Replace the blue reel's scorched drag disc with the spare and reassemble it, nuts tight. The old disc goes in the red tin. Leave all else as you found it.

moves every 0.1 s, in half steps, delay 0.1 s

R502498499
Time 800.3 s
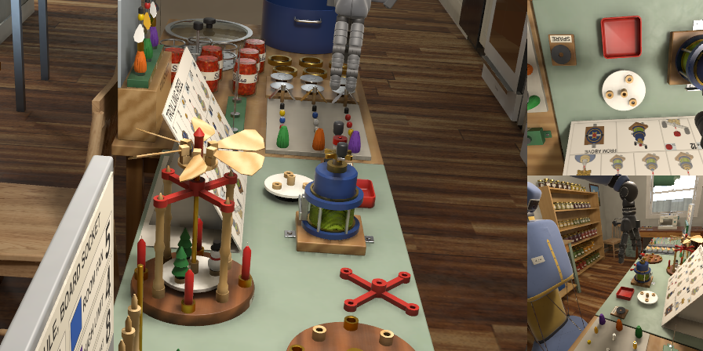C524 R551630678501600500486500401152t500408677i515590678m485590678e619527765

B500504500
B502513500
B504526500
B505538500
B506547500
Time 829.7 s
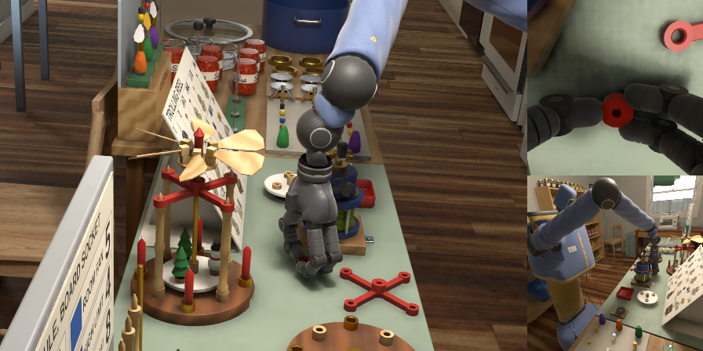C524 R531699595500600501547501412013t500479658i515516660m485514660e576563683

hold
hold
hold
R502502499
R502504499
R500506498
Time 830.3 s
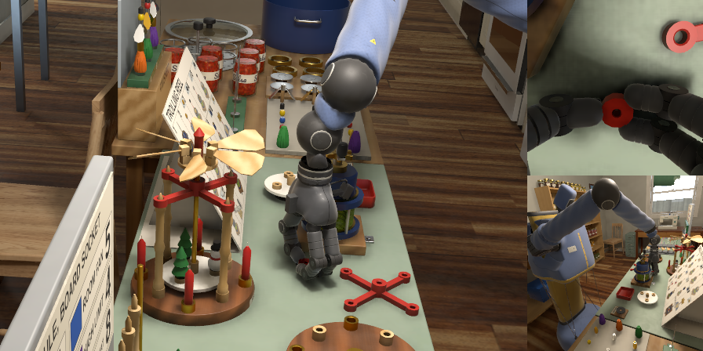C524 R532699595500600501547501412013t500479658i515516660m485514660e576563683

R500506498
R502506499
R502498499
hold
hold
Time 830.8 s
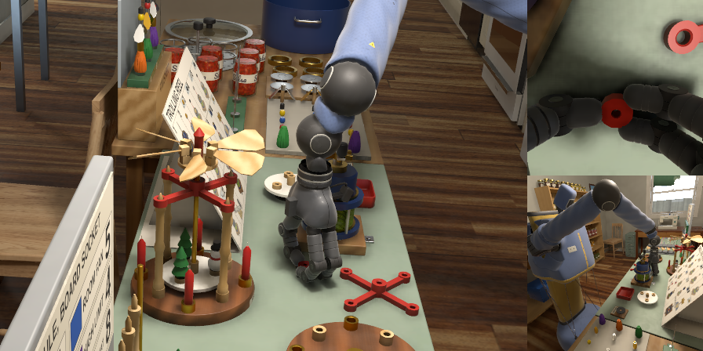C524 R532701595500600501547501412013t500479658i515516659m485514659e575564683

hold
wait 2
Rt500506498i500494498m500495498
R502498499500498500500t500502499i500498499m500498499
Rt500499500i500501500m500501500
R500494500500500500500t500498500i500502500m500502500
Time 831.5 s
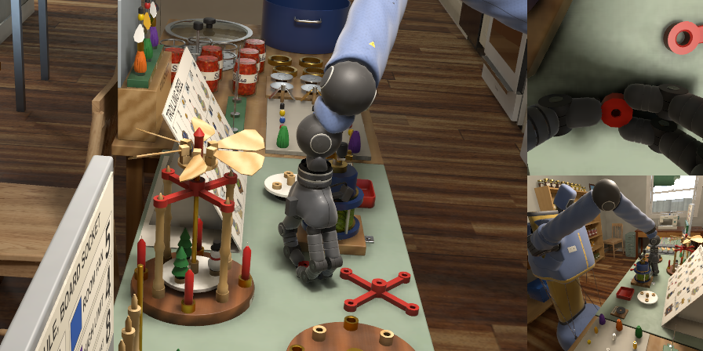C524 R532700595500600501548501412015t500478658i515516660m485514660e575564683

R500476500t500497500i500503500m500503500
R502452499t500496500i500504500m500504500
R504424499t500491501i500511500m500513500
R503404503t500494500i500509500e527448509
R504396507t500497500m500508500e532442510
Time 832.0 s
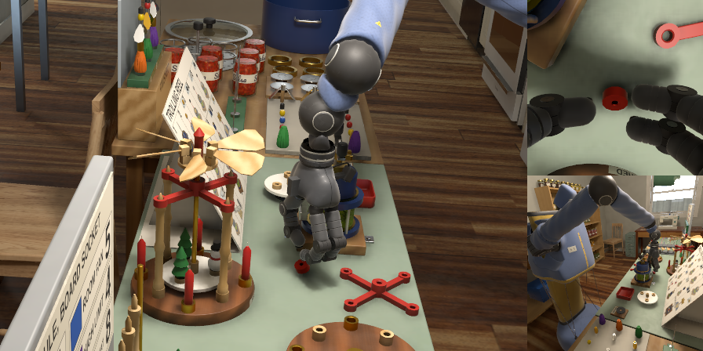C524 R532688595500600500548501412031t500471659i515525660m485524660e578559685

R506394510500498500500e536440513
R509396515500480498500e540436512
R511394521500458498500e549428510
R513398528502444500500
R518400536502440500500
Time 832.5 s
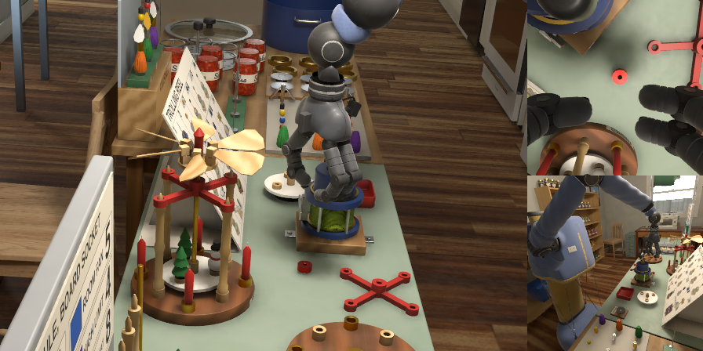C524 R534660600500600500565500424036t500469658i515528660m485529660e589540689

R522406545502438499500
R525416556500438498500e564434531
R528430567500438498500
R534446579502440499500
R534480577502448500500
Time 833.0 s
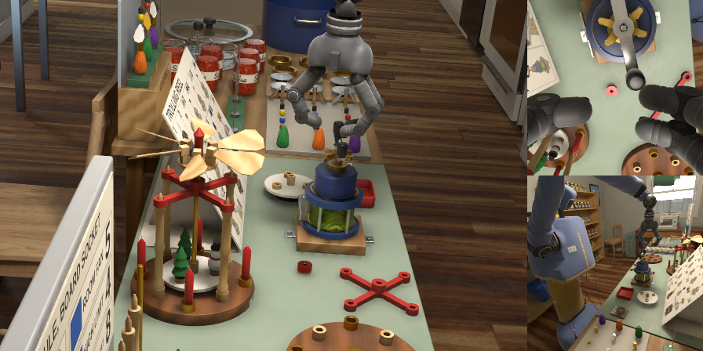C524 R540637615500600500596500474036t500469658i515528660m485529660e608521699

R531512566500462500500
R519532540500478498500e504502532
R508536517
R502522500
hold
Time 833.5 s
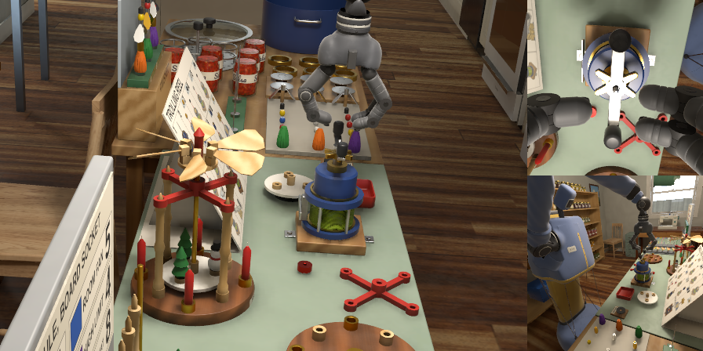C524 R545643628500600500600500498036t500469658i515528660m485529660e614517710

hold
hold
R502498499
hold
R503506497
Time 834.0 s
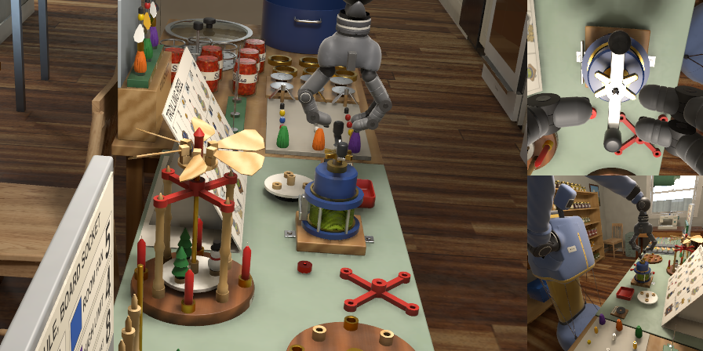C524 R545643628500600500600500497036t500469658i515528660m485529660e614517711

R503520497
R502530499
R502534499
R502530499
R503524497
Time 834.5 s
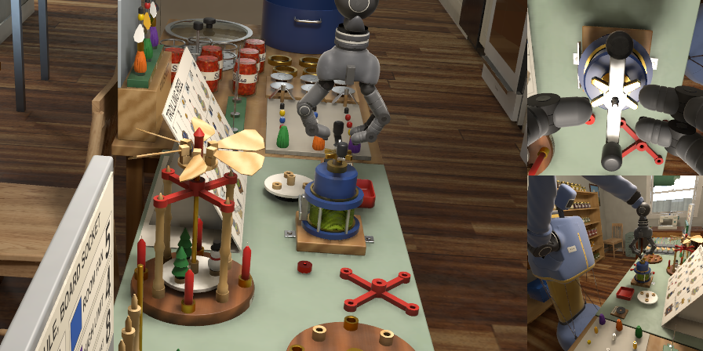C524 R546650628500600500600500497036t500469658i515528660m485529660e610520711

R503514497
R500504498
hold
R502498499
hold
hold
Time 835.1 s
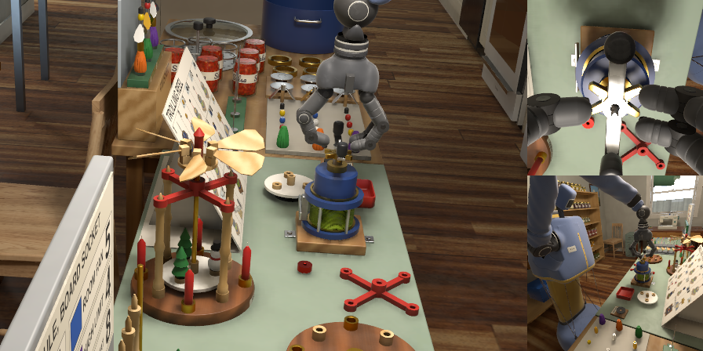C524 R546653628500600500600500497036t500469658i515528660m485529660e608522711

Rt500506500i500496500m500496500
Ri500495500m500495500
Rt500505500i500495500m500495500
Rt500503500i500495500m500495500
Ri500495500m500495500
Rt500502500i500495500m500495500
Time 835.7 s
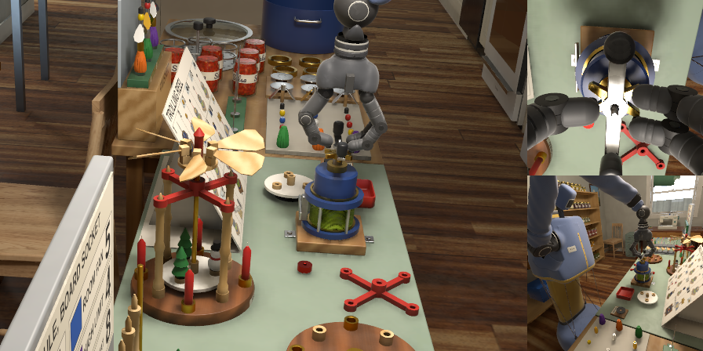C524 R546653628500600500600500497023t500476659i515522660m485522660e608522711

Rt500503500i500495500m500495500
Rt500504500i500495500m500495500
Rt500504500i500495500m500495500
Rt500504500i500495500m500495500
Rt500499500i500495500m500495500
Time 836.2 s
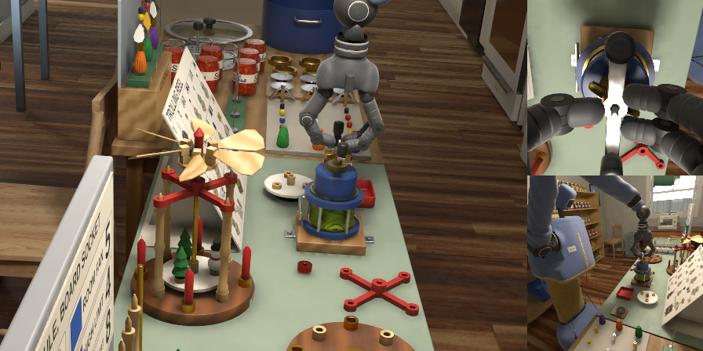C524 R546653628500600500600500497012t500480659i515515660m485515660e608522711

Rt500502498i500499499m500499499
R501498496i500499498m500499498
R500486498t500505498i500498499m500498499
R500468498t500505498e516486496
R502448499t500505498i500496499m500496499
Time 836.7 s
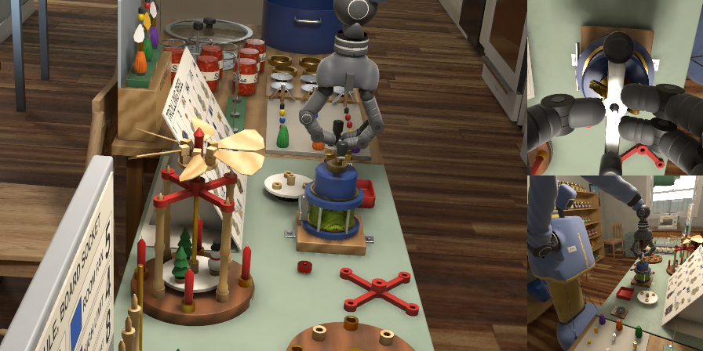C524 R546651628500600500600500497011t500481659i515514660m485514660e609522711

R507438498t500505498i500495498m500495498
R519452507500502500500
R532482519502506500500t500506497i500494497m500495497
R548520529502508500500t500507496m500494497
R561550536500510500500e499516551
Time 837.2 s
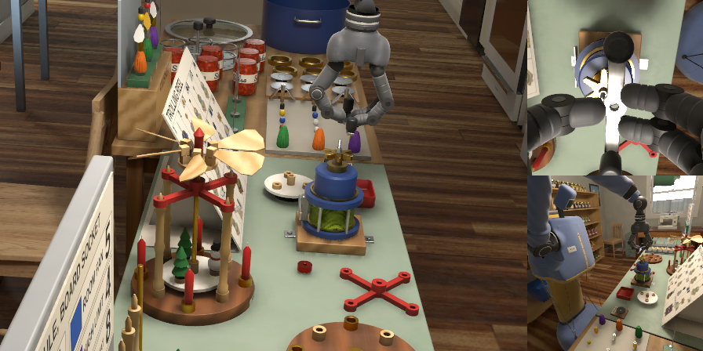C524 R550641631499600500600501495010t500481659i515513660m485514660e616516714

R563570537500512500500t500509496i500493497e490524553
R559576534500514500500e482532547
R554582530500512498500t500509495i500493496m500493496e476538539
R548586529500512498500e471540534
R545590526500512500500t500510494i500492496m500492496e464544526
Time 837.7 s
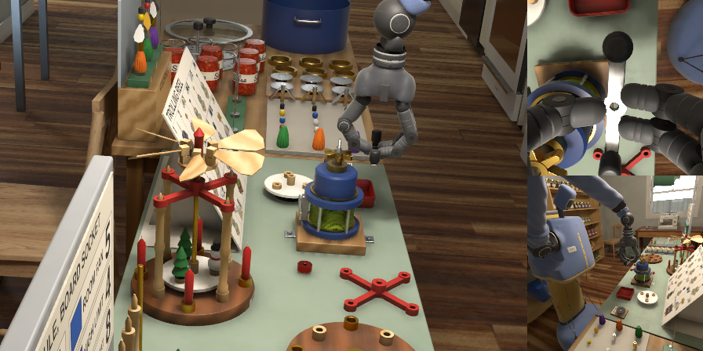C524 R566662641500600500599500483010t500481660i515513661m485514660e614523727

R542594523500512500500e459548523
R535596517500512500500t500511493i500491495m500491495e453554515
R526596513500512500500e451558506
R516588508500508500500e452556500
R511576505500504500500t500512493i500490495e457550497
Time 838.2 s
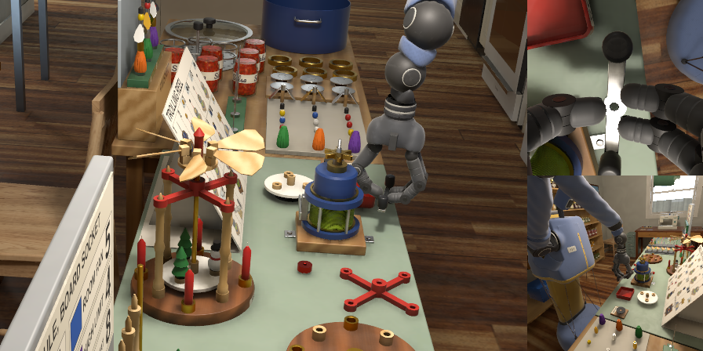C524 R575689646500600500596500472010t500481660i515513661m485514660e602536730

R506552501e468538498
R502532499e480526499
R502514499500500500500e490514499
R500502498
hold
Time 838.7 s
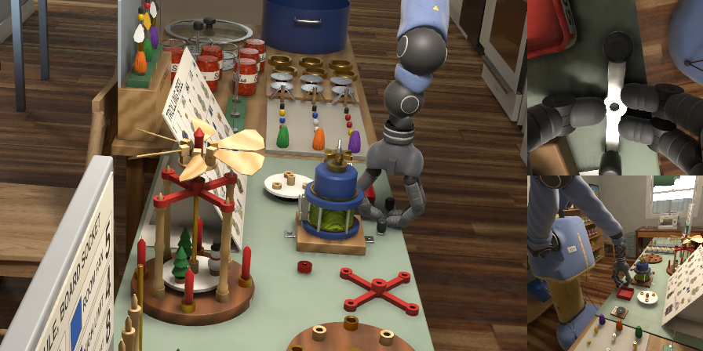C524 R576700647500600500596500471010t500481659i515513661m485514660e595544729

hold
R500498498
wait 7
Rt500509495i500493496m500493497
Rt500503499i500498499m500498499
R502498499t500499500i500501500m500501500
Rt500497500i500502500m500503500
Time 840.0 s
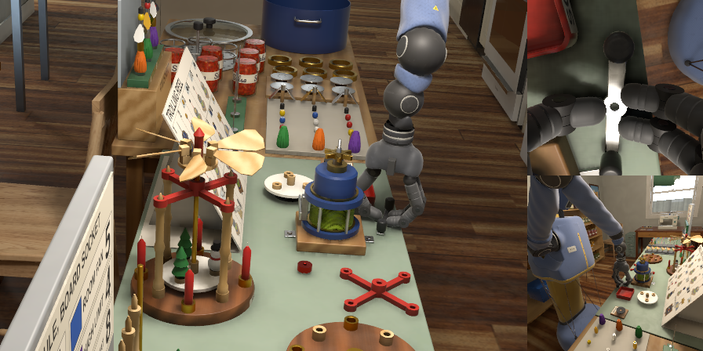C524 R576700647500600500596500471010t500481660i515514661m485514661e595544729

Rt500496500i500504500m500504500
Rt500492500i500510500m500510500
Rt500486501i500517500m500517500
Rt500484504i500520504m500519504
Ri500514504
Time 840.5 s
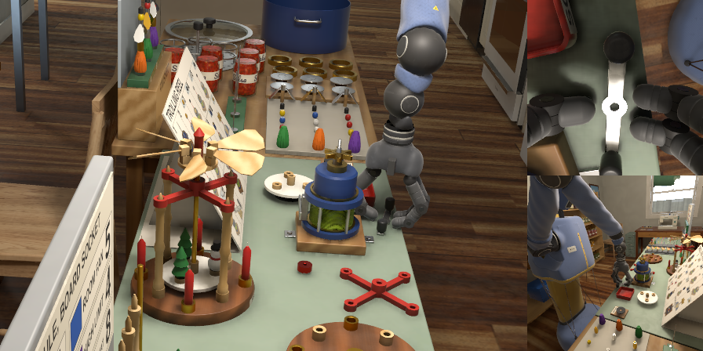C524 R576700647500600500596500471036t500469660i515527661m485527661e595544729

Rt500495502
Rt500497501i500504502m500504502
R500504498t500498500i500504502m500504502
hold
Ri500504502m500504502
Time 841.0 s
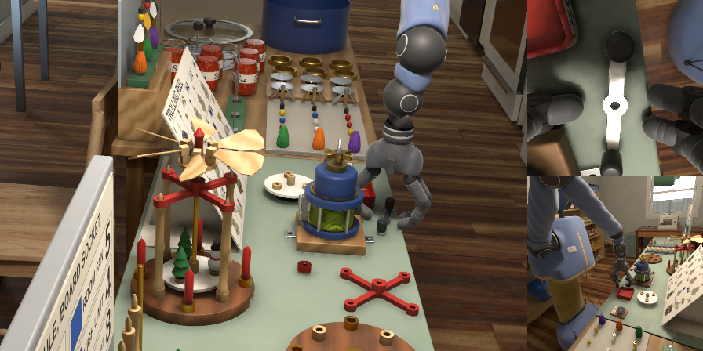C524 R576699647500600500596500471052t500461663i515536664m485536664e595544729

R503498497t500500499i500504502m500504502
R503478497i500505502m500505502
R501450496t500500501i500501500
R492418492i500499499m500500499e541454508
R481400485500504500500t500500501i500498499m500498499e548444504
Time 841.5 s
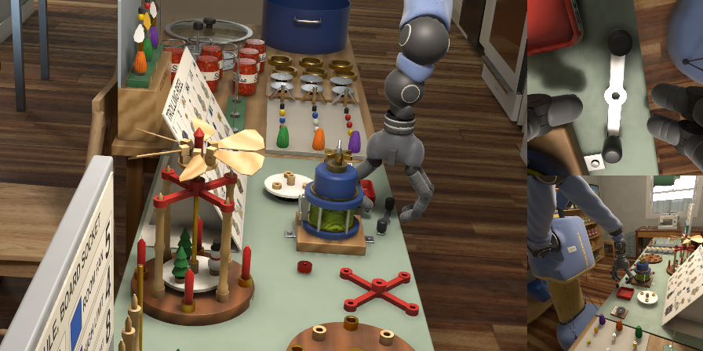C524 R575692647500600500596500471057t500461663i515539666m485540666e598541730

R469396478500514500500e542450498
R461400474500526500500e533462492
R452404469500548500500m500499500e524470488
R451408467500566500500
R445410463500574500500
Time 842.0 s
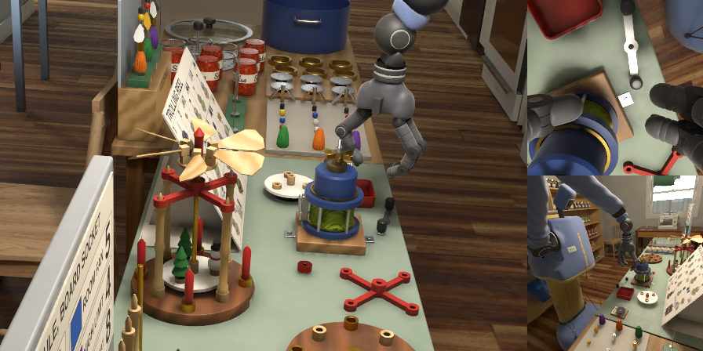C524 R565665640500600500584500446055t500461663i515538665m485538665e609528729

R442418460500574500500e496490466
R435426456500574500500e489494456
R435444456500568500500e479502453
R443480463500552500500
R459516473502532500500
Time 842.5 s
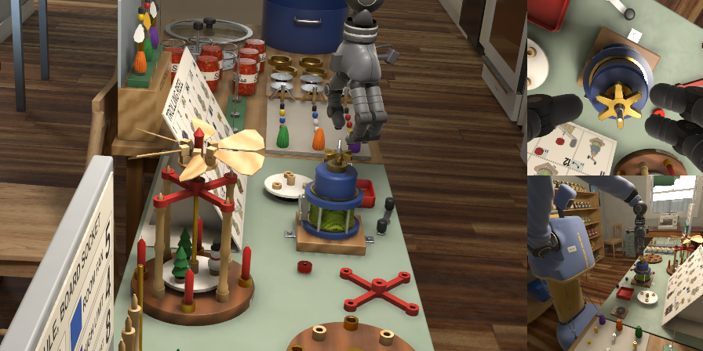C524 R548646630500600500532500405055t500461663i515538665m485538665e608525720

R479544486501514502500
R494556492
R501548496
R502534499
R502516499
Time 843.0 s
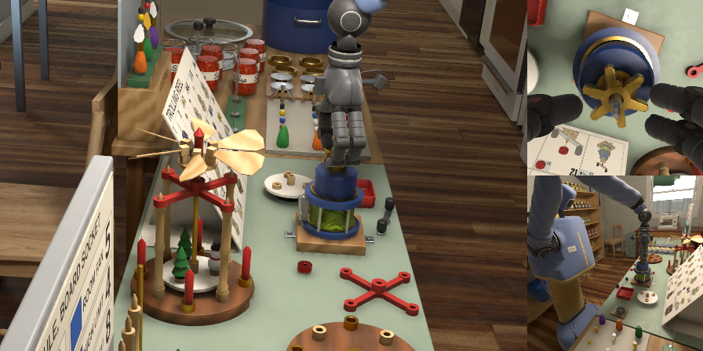C524 R543658628500600500523500403055t500461663i515538665m485538665e599533716

Re498502500
hold
hold
Rt500503496i500495495m500495495
Rt500505495
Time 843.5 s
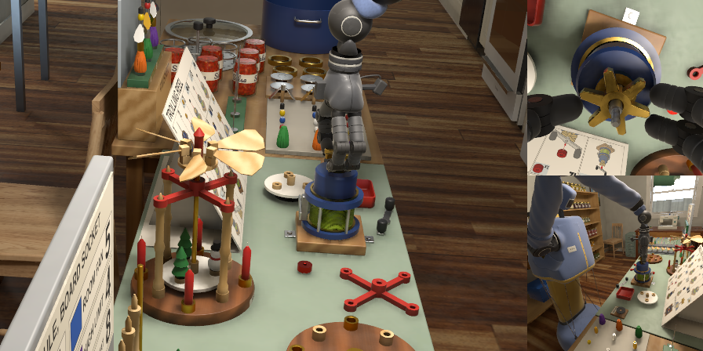C524 R543659628500600500523500403054t500461663i515538665m485538665e599533715

Ri500495496m500496496
Rt500502499i500496499m500497499
Ri500495500m500495500
Rt500501500i500495500m500495500
Rt500502500i500495500m500495500
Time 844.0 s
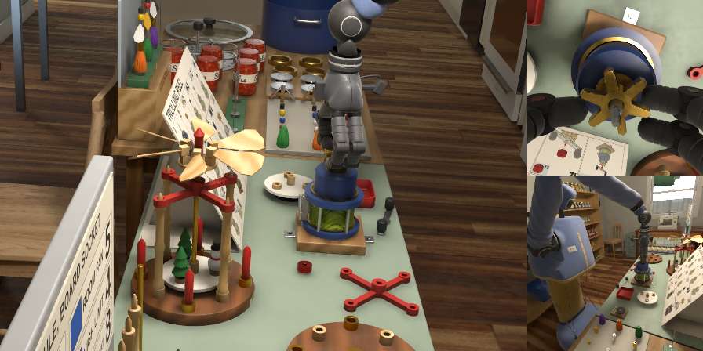C524 R543659628500600500523500403041t500466659i515530660m485530660e599533716

Rt500504500i500495500m500495500
Rt500506500i500495500m500495500
Ri500495500m500495500
Rt500504500i500494500m500495500
Rt500498500i500499499m500495500
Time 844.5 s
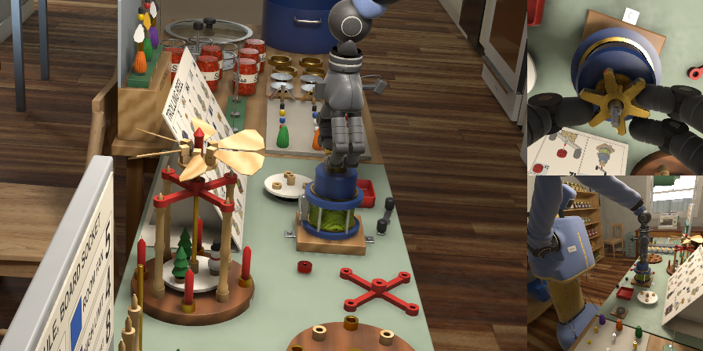C524 R544659628500600500523500403030t500471659i515525661m485522660e599533715

Rm500495500
Rm500499500
Rt500506498i500495498m500498498
Rt500511496i500491497m500495497
R500498498500498500500t500513495i500489496m500492496
R503496497500484500500t500510496
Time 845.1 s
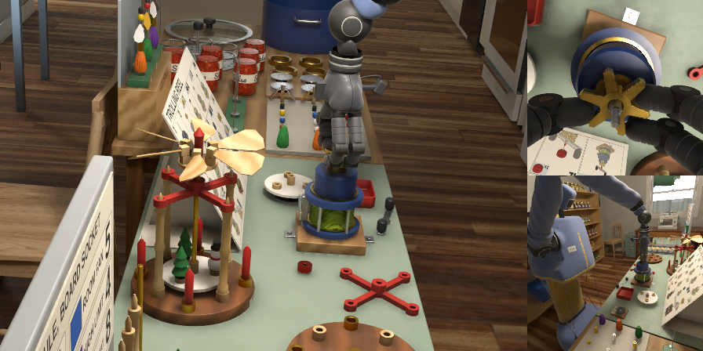C524 R544659628500600500523501403027t500473658i515525660m485519659e599533715

R503496497500470500500t500510496i500489496m500491497
R503496497500464500500
R503496497500462500500e507490489
R503498497500462500500m500492496
R503496497500462500500
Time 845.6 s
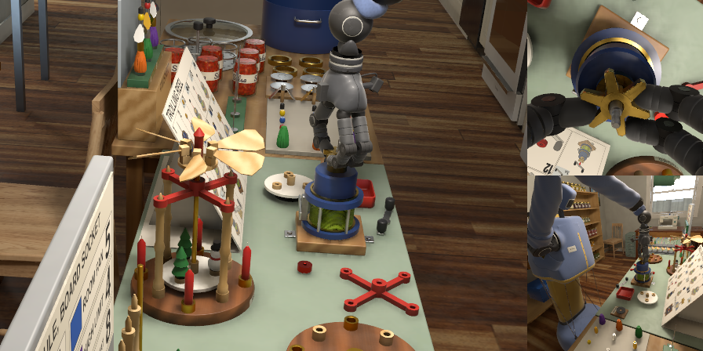C524 R544659627500600500546500411025t500474658i515524660m485518660e600531714

R503498497500462498500
R503498497502466500500
R502496499500480500500
hold
R500498498
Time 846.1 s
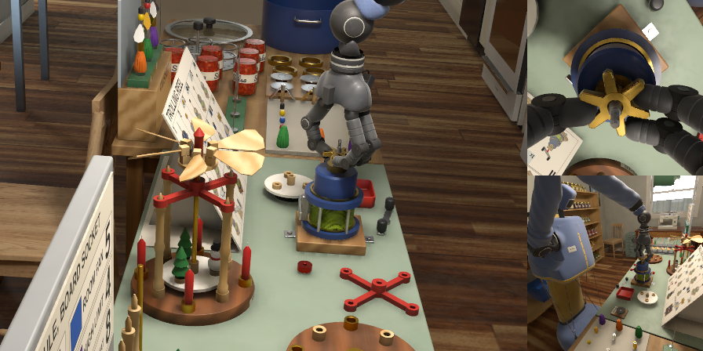C524 R544659627500600500570500429024t500474658i515523660m485518660e602529713

hold
Rt500507497i500492497m500494497
Rt500502499i500498499m500498499
R500498500502498500500t500499500i500501500m500501500
R498498500t500498500i500502500m500502500
R498498500500500500500t500496500i500503500m500503500
R500498498t500495500i500504500m500505500
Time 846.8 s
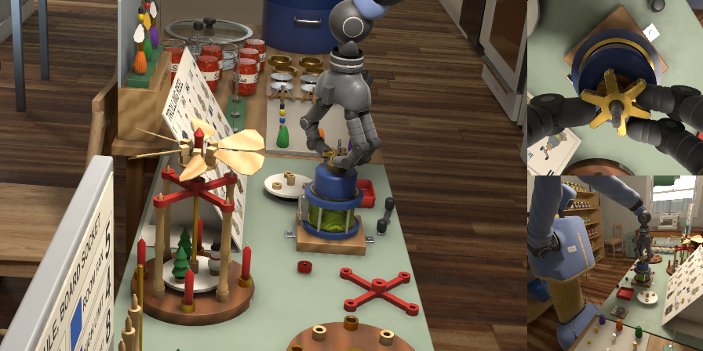C524 R544659627500600501571500429028t500472658i515526661m485521660e602529712

R503498495t500490503i500513503m500517503e501500496
R506498493t500488511i500518514m500521513
R506496491t500489513m500514511
R506494493t500493510i500507508m500507508
R506494493i500500502m500503504
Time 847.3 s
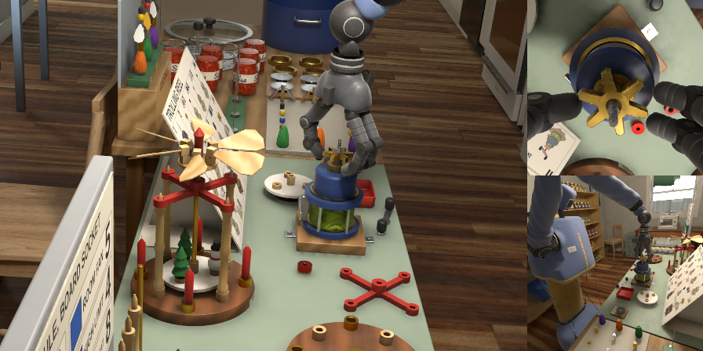C524 R544659626500600500571500429062t500458668i515545673m485542671e602529711

R506492493t500498502m500502502
R506490493t500501500
R506488493t500501499i500499500
R508490494t500500499
R508490494t500499500
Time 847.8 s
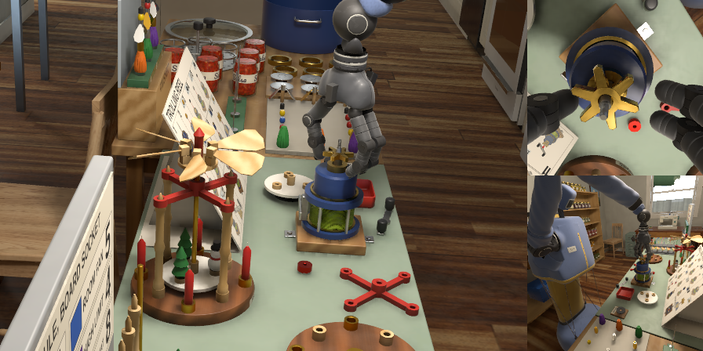C524 R546657625500600500571500429066t500456673i515545675m485544674e603528711

R505492495
R503494495
hold
hold
R501498494
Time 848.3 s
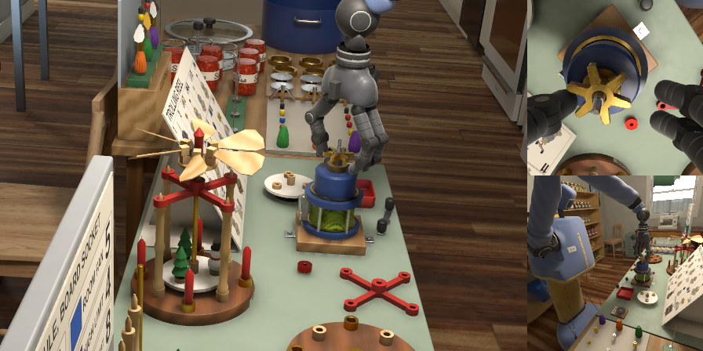C524 R546656624500600500571500429067t500455673i515544675m485544674e603527711

R498498475
R497498454
R512498445e490502460
R531498450e497496470
R548496467
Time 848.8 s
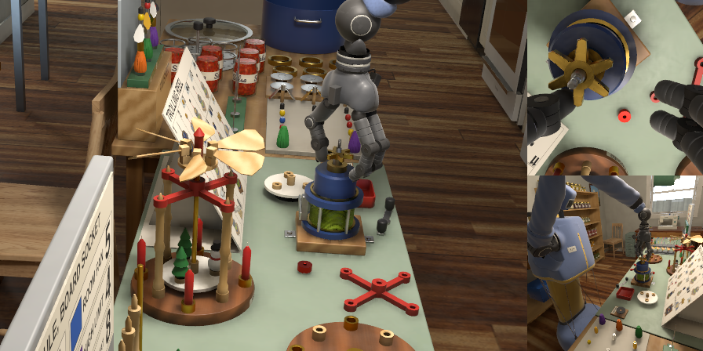C524 R547656616500600500570500429068t500453673i515544675m485544674e602528705

R555498487
R555498510t500502500
R548498531
R532498545t500501500e515496547
R513498553t500499500e516496550
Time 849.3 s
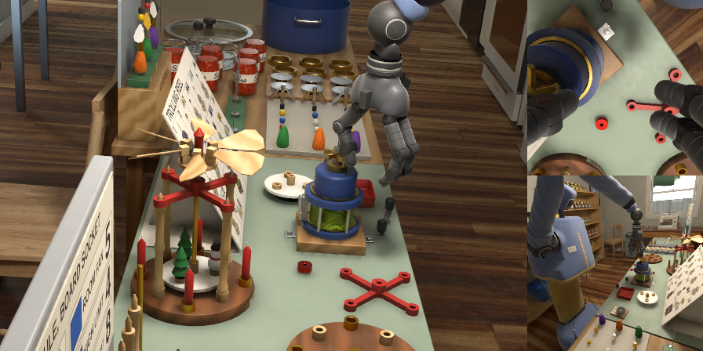C524 R560656615500600500571501429065t500456673i515544675m485544674e604526708

R491498551t500498500
R472498546t500497500
R455498530t500496500
R446498511t500495500
R445498488
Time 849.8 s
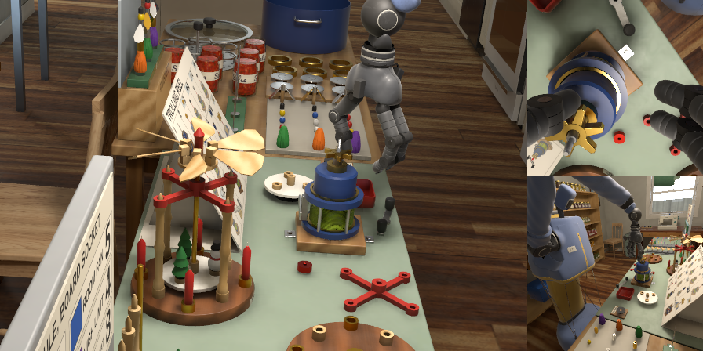C524 R556655627500600500570500429065t500456672i515544675m485544674e607526717

R455498468e482506458
R473498454t500498501
R492496444
R512498445t500501500
R530498454500500502500
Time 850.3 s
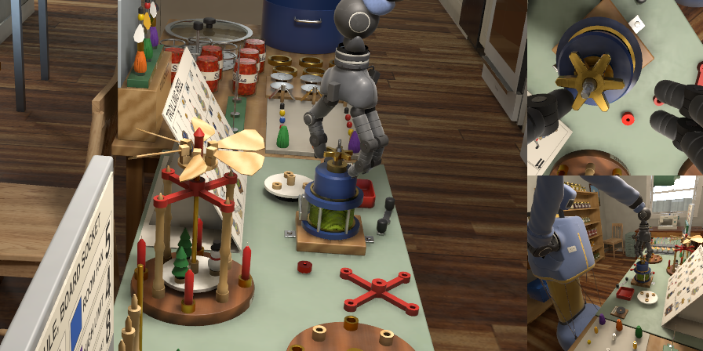C524 R546656619501600500570500429071t500451673i515544675m485544674e602528706

R545498468t500504500e502496490
R555496487e509492506
R560498509t500505500e510494527
R552498532e511498544
R532498545t500502500e512500549
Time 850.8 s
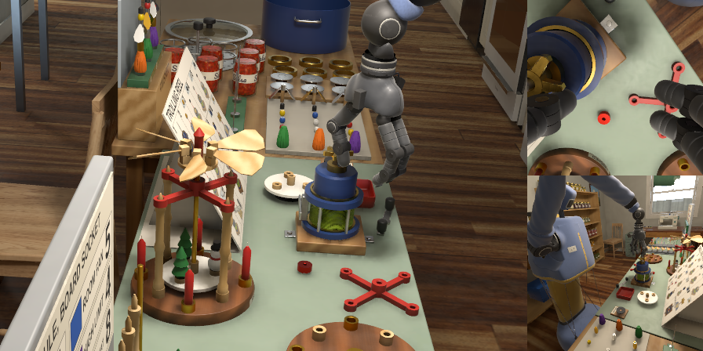C524 R557655613499600500571501429067t500455673i515544675m485544674e604526705

R511498552e512502551
R491498551t500499500e508504541
R472498544t500497500e503506530
R456498528t500496500e495508511
R446498511t500495500e487510493
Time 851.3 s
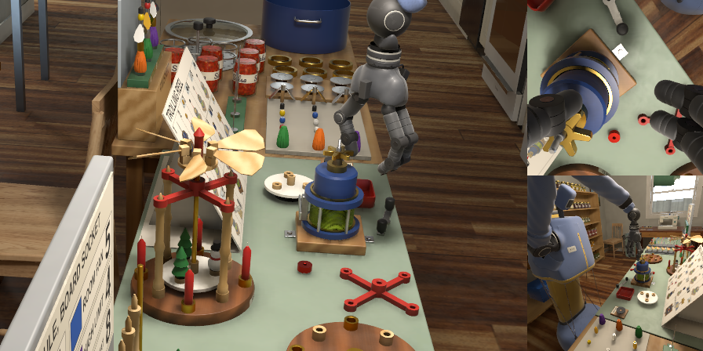C524 R559655626500600500570500429063t500459673i515544675m485544674e607525717

R448500487t500496500
R455498468
R471496453t500497500
R491498446t500499500
R512498445
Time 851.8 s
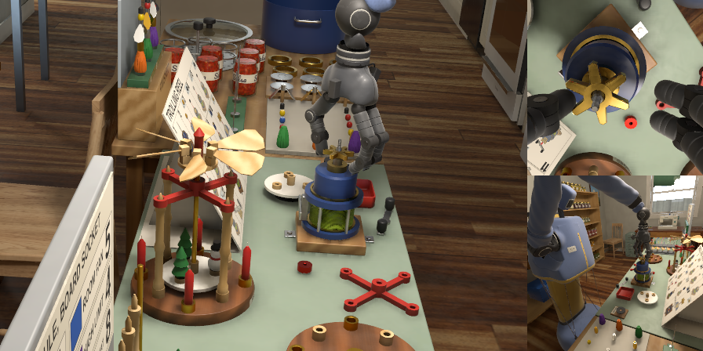C524 R546655622501600500570500429070t500452673i515544675m485544674e603528710

R531498452t500502500e497498470
R545496468t500503500
R555496485
R557498510t500504500
R550500531t500503500
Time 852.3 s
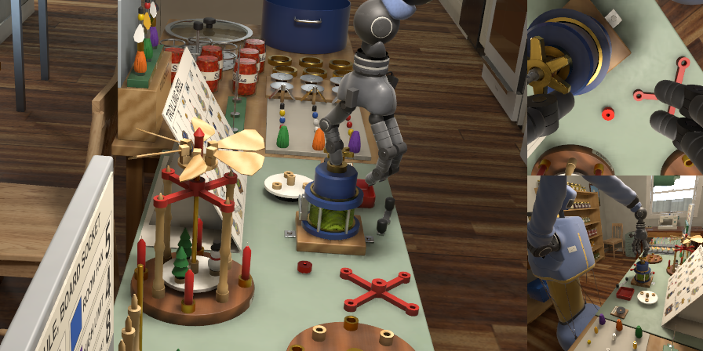C524 R554655612499600500571501429069t500453673i515544675m485544674e603526704

R534500546e515496547
R515498555
R490498553
R472498546t500498500
R455498530t500496500
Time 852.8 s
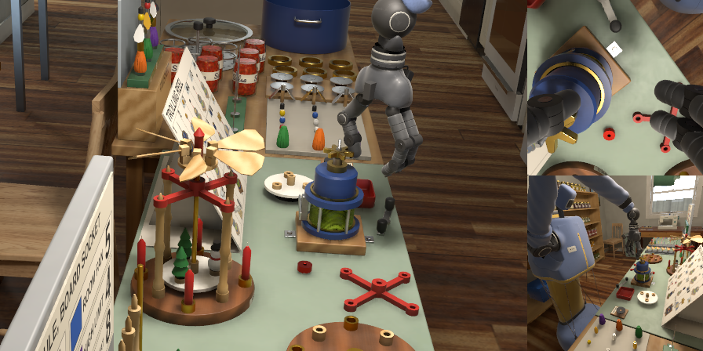C524 R560655623499600500571500429064t500458673i515544675m485544674e607525716

R446500511e488508491
R448500487t500496501
R457498473
R476496479
R494498492t500501500
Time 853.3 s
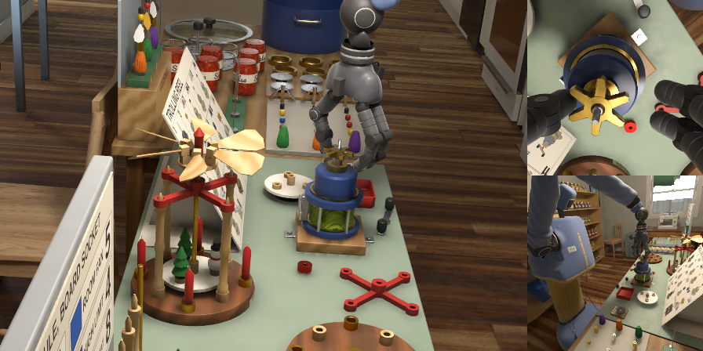C524 R547655625500600500570500429068t500453673i515544675m485544674e604527713

hold
hold
R500500498500504500500t500504496i500496494m500495494
R498504500500510500500t500506492i500495492m500495492
R498506501500510500500t500505492i500496492m500495492
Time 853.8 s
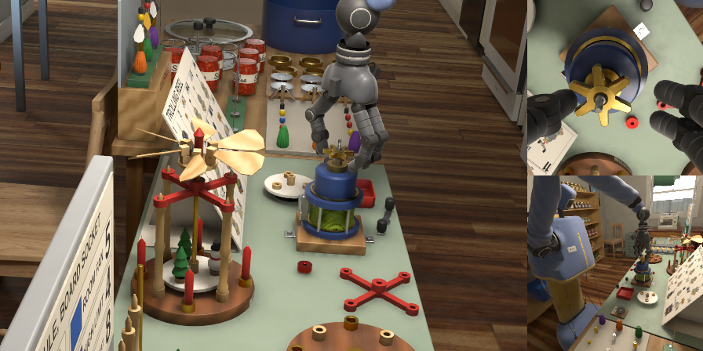C524 R546655624500600500570500428065t500455672i515543673m485543673e603528712

R500506502500510500500t500503494i500496493m500496493
R500504500500510500500i500495493m500495494
R498506500500510500500t500501497i500495495m500496495
R498506501t500502497i500496498m500496498
R497504503t500503496i500496499m500496499
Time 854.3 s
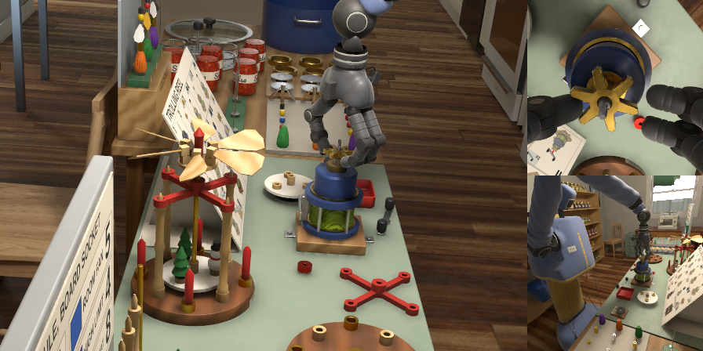C524 R545657625500600500562500422050t500461663i515534661m485534661e601530713

R500500502t500504497i500495500m500495500
R500498502t500504499i500495500m500495500
R498498501t500504500i500495500m500495500
R497498503i500495500m500495500
Rt500506500i500495500m500495500
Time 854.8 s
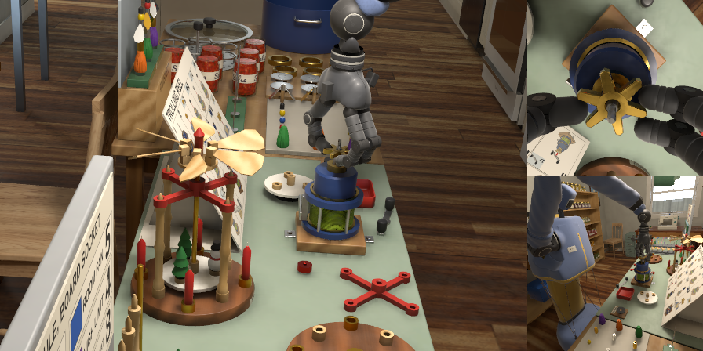C524 R544658626500600500562499421038t500467659i515527660m485527660e601531714

Ri500499500m500495500
Rt500505500m500495500
Rt500499499m500495500
Rm500495500
R500498498501498502500t500502499i500498499m500499500
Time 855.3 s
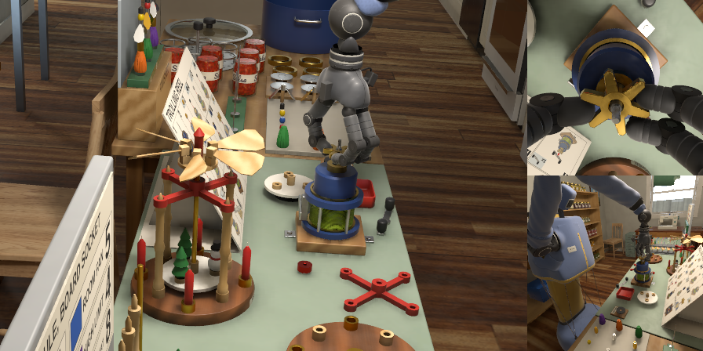C524 R544658627500600500562500421029t500472659i515526661m485520660e601531714

R503498497501484502500t500508498i500495498m500497498e504492491
R503496497500470500500t500512496i500491497m500494497
R503492497500464498500t500511495i500491496m500493496
R503492497500466500500t500511496i500490497m500491496
R503494497500480500500i500490496
